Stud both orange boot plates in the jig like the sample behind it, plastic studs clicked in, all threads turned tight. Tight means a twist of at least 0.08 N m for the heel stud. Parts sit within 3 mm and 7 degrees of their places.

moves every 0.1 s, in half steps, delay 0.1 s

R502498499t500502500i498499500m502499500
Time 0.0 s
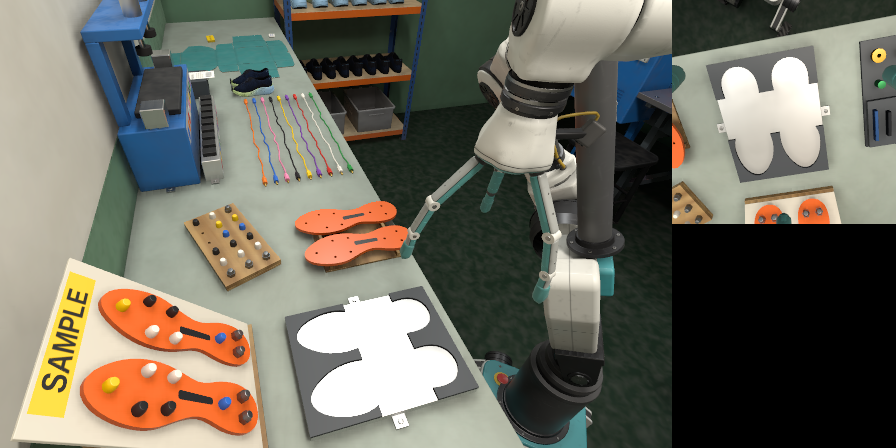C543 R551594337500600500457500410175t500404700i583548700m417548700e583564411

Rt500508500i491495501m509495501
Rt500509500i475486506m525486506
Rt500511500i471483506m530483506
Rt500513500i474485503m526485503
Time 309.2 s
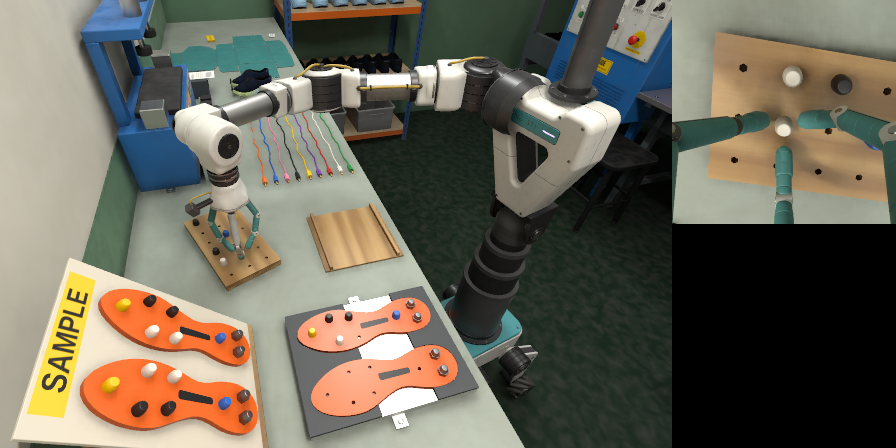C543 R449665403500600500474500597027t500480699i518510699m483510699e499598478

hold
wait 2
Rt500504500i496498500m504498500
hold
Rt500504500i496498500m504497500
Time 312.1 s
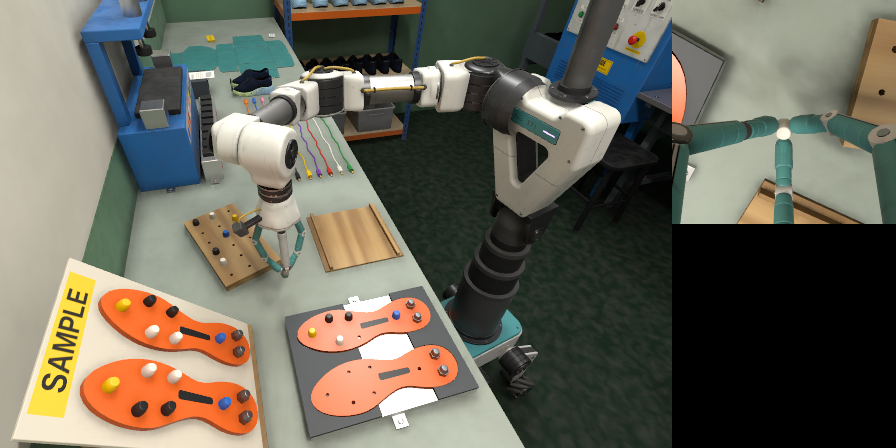C543 R480655378499600501474499597011t500488699i510506699m490506699e499595465

R614498407
R614498407
R609498411
R602500418
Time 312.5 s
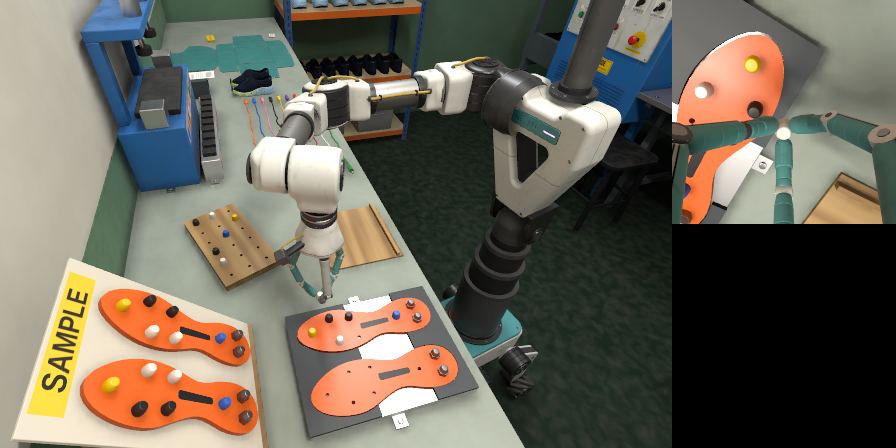C543 R499655362500600501474499597011t500488699i510506699m490506699e501596451

R588502430
R570506443
R553510460
R532514476
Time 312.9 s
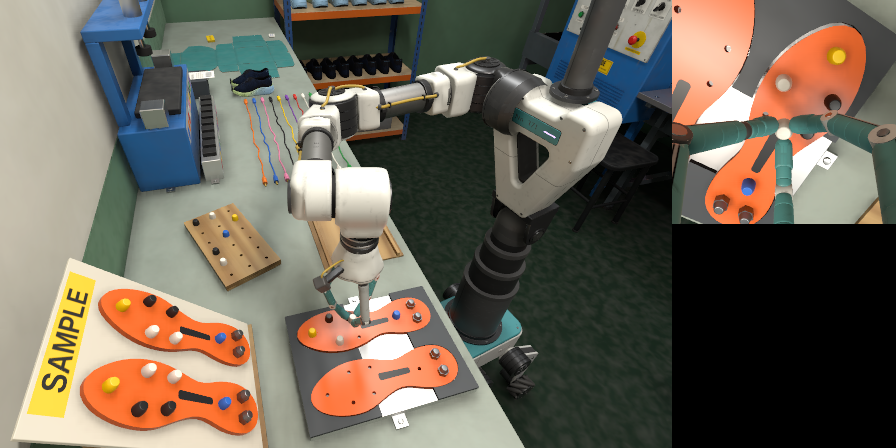C543 R514656350500600501474499597011t500488699i510506699m490506699e505596438

R515514490
hold
hold
hold
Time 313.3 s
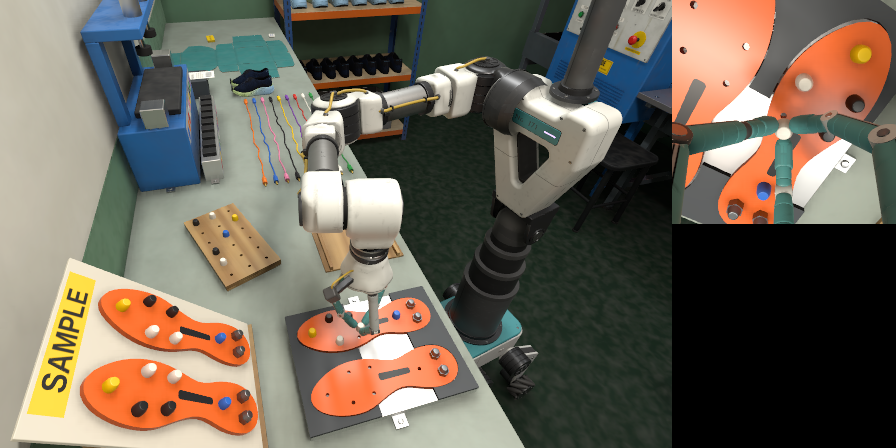C543 R516658348500600500474500597011t500488699i510506699m490506699e506597435

hold
R503500498
R503504498
R503510498
R503512498
R503512498
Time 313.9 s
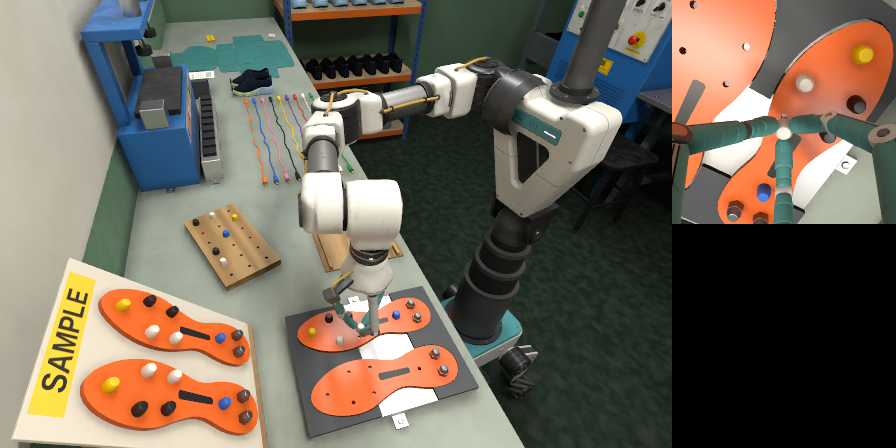C543 R516659348500600500474500597011t500488699i510506699m490506699e506598435

R503512498
R502512499
R502512499
R502512499
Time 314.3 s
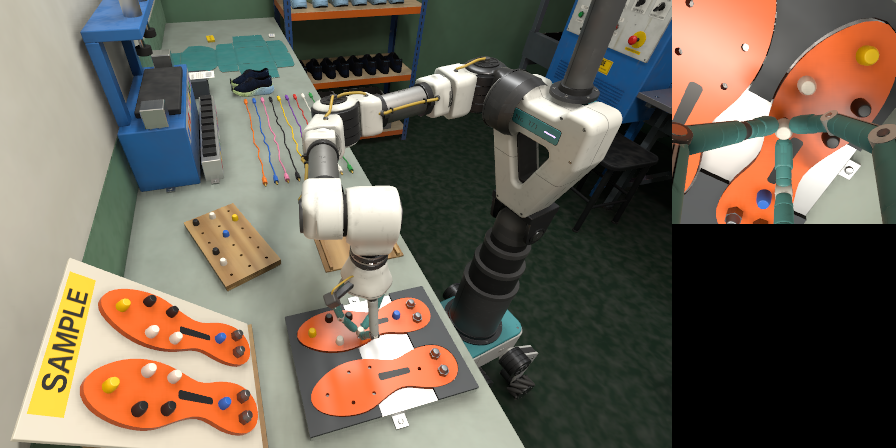C543 R517661347500600500474500597011t500488699i510506699m490506699e506599435

R503512501
R503512501m509494497
R503510501
R502508499
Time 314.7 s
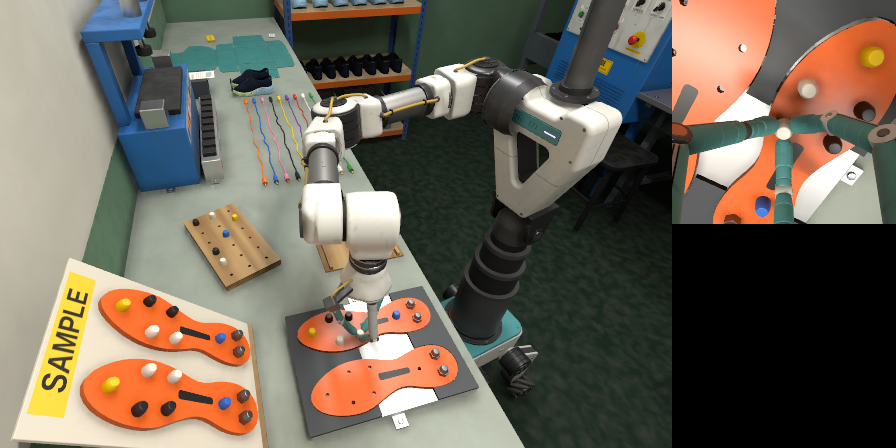C543 R516664348500600500474500597011t500488699i510506699m490505699e506600435

hold
hold
R504504499t500517493i479488491m522487490
R504506499t500530486i463478479m538478478
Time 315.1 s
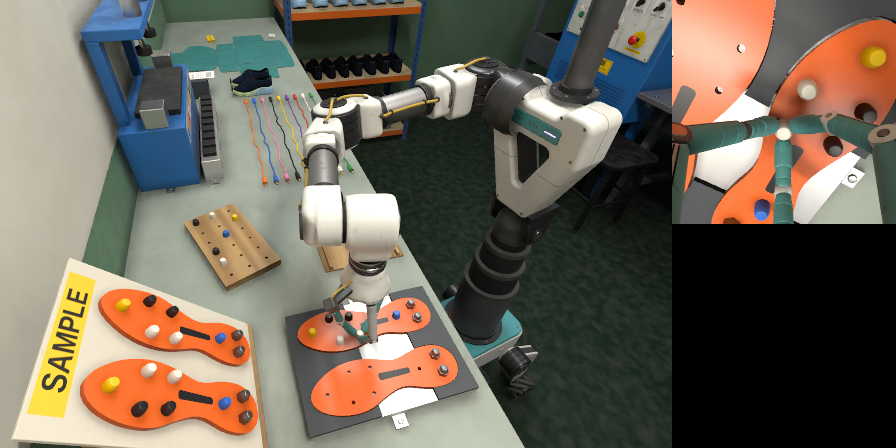C543 R516665348500600500474500597011t500488699i510506699m489505699e506601435

R503508501t500539480i452472468m549472467
R503512501t500538480i452472467
R502518499i452472467
R502522499t500536482
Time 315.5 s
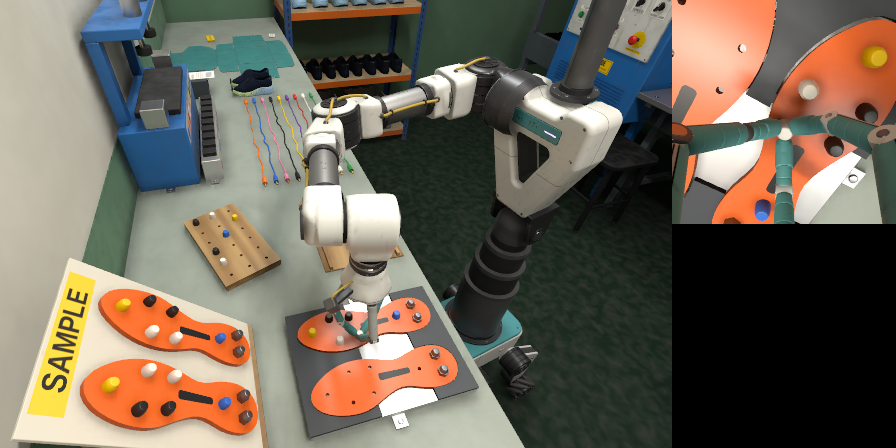C543 R517665347500600500474500597007t500491697i509506698m491505698e506601435

R502528499t500535482i452471468
R503532501
R503534501
R503536501
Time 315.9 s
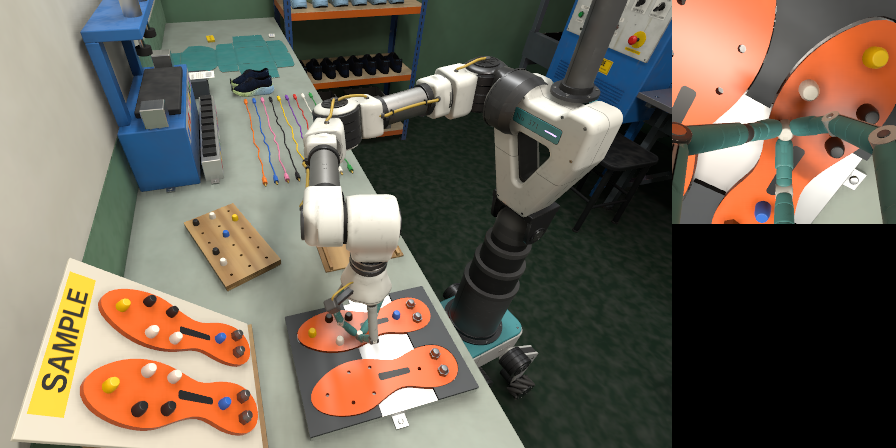C543 R517665347500600500474500597007t500491696i509506698m491505698e507601435

hold
R502534499
R502524499
R503512501
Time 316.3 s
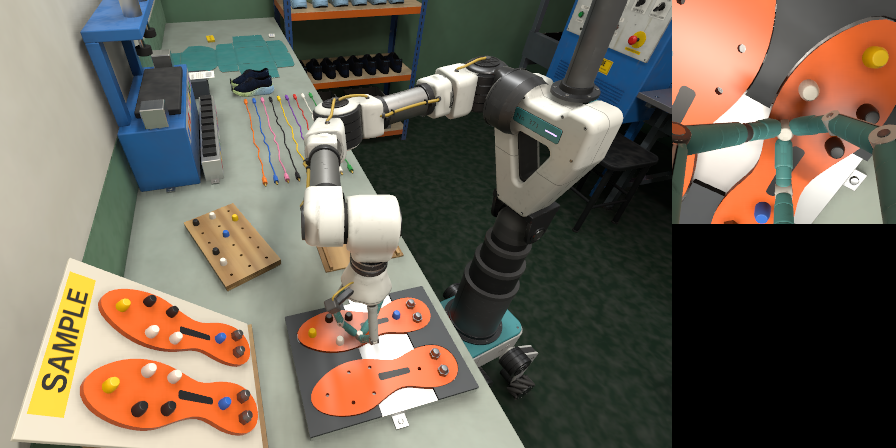C543 R517665347500600500474500597007t500491696i509506698m491505697e507601435

R503506501
R503502501
R503500501
hold
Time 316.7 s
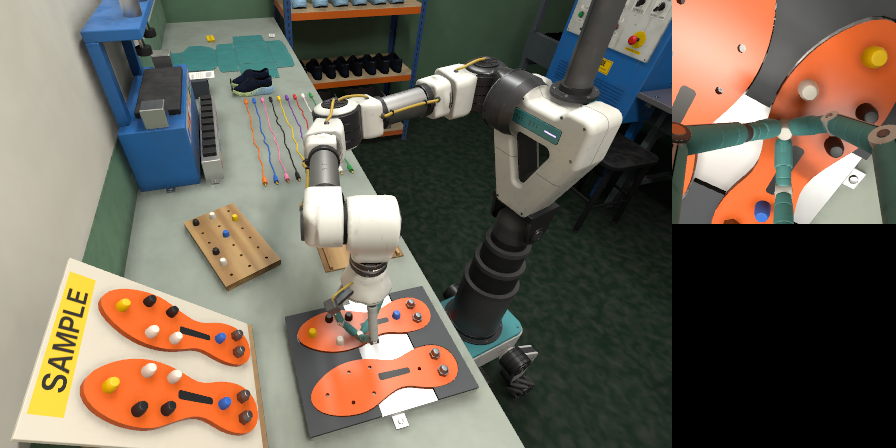C543 R517665347500600500474500597006t500491696i509506698m491504698e507601435

hold
R503498501
hold
hold
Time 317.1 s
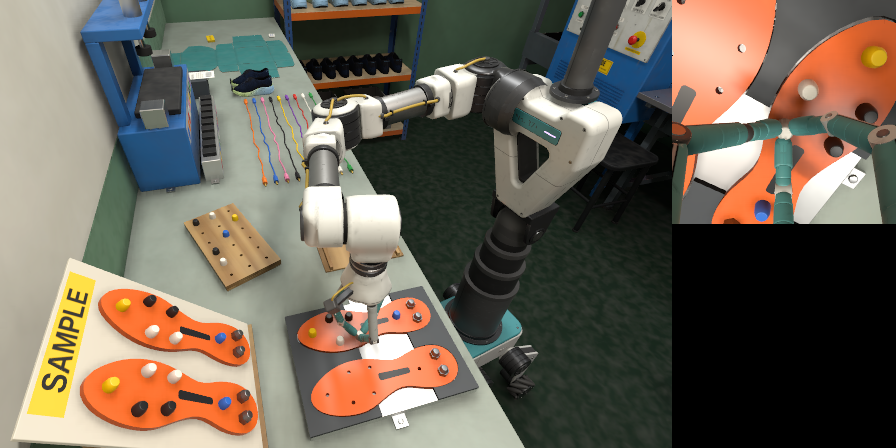C543 R517665347500600500474500597006t500491696i509506698m491504698e507601435

hold
Rt500522491i469482484m531483484
Rt500504499i494497498m506497498
Rt500499500i501500500m499500500
Rt500499500i501500500m499500500
Rt500499499i501500499m499501499
Rt500499499i501501499m499501499
Rt500497500i502502500m498502500
Rm498501500
Rt500498501i503502501m497502501
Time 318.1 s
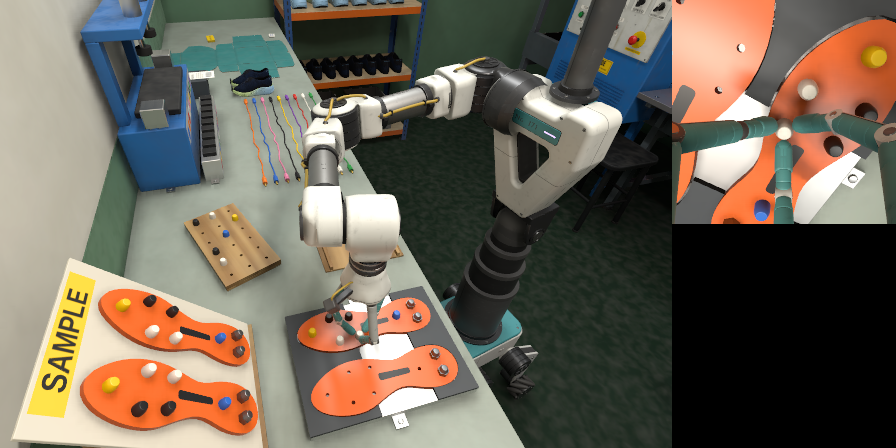C543 R516665348500600500474500597016t500486696i513508698m488507698e506601436

Rt500497502i503501501m496502501
R503496498t500496502i503501501m496502501
R502492499t500496502
R500480500i502501500m499501501
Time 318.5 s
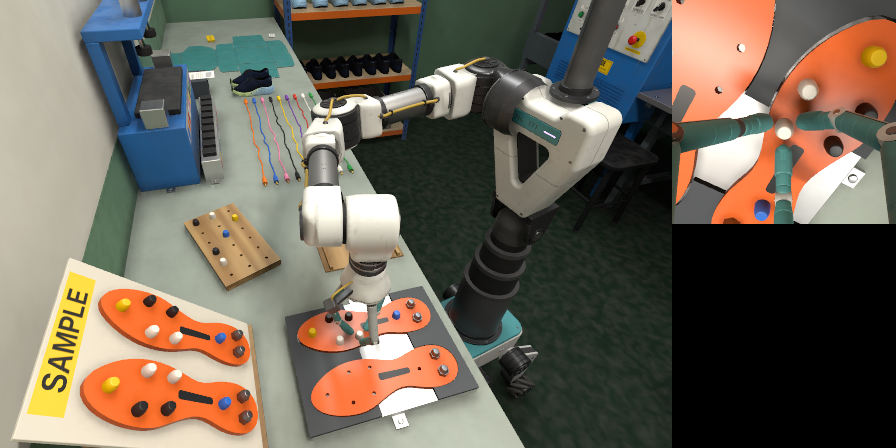C543 R517665348500600500474500597024t500482699i516510699m483509699e506601436

R494464506
R482454517t500499500
R461456538
R436466562
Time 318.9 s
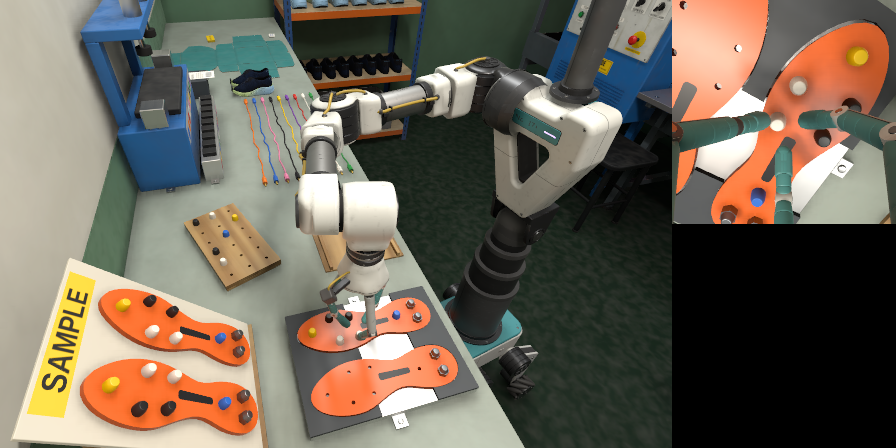C543 R514659349500600500474500597027t500480700i518511699m483510700e506598436

R411476583
R397486598
R390494602
R390498605
